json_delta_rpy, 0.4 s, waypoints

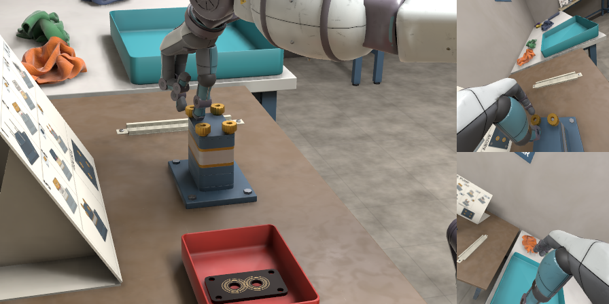R 545 -429 445, 0 0 -100, 100 0 0, 119, tips 21 -14 152, 30 130 154, 6 130 155. L 738 122 133, -1 1 -100, -54 84 1, 15, tips 21 -33 154, 23 -83 154, 9 -54 93. Camera 837 1342 585, -12 -91 -40, -99 13 1

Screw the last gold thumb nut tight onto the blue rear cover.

{"right": {"position": {"x": -0.5, "y": -0.4, "z": -0.6}, "rotation": {"roll": -0.1, "pitch": 0.2, "yaw": 0.0}}, "left": {"position": {"x": -0.5, "y": 1.2, "z": 0.1}, "rotation": {"roll": -0.4, "pitch": -0.5, "yaw": 28.8}, "grip": 0.07, "thumb": {"thumb_x": 0.1, "thumb_y": -1.9, "thumb_z": 0.0}, "index": {"index_x": 0.5, "index_y": 8.5, "index_z": 0.8}, "middle": {"middle_x": 0.0, "middle_y": 0.2, "middle_z": -0.3}}}
